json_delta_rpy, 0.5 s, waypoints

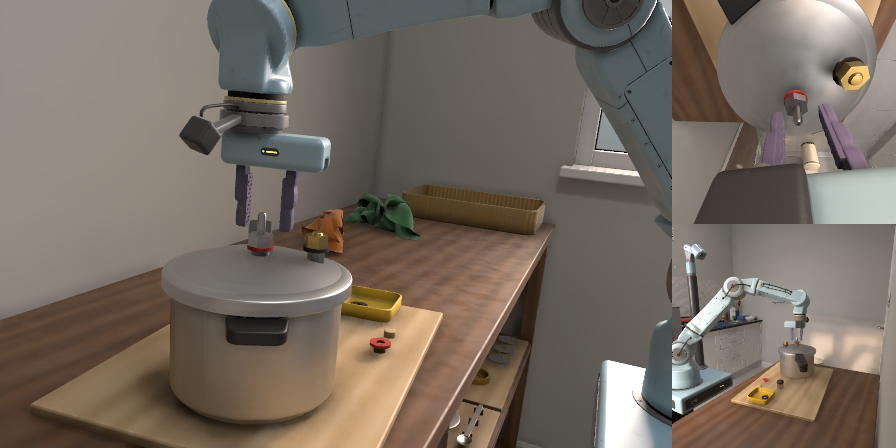R 553 326 206, 1 1 -100, -97 -24 -1, 35. Camera 220 852 335, 40 -89 -21, -90 -42 8

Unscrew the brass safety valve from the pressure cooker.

{"arm": {"position": {"x": -39.6, "y": -38.4, "z": 26.2}, "rotation": {"roll": 0.1, "pitch": -0.1, "yaw": -23.1}}}
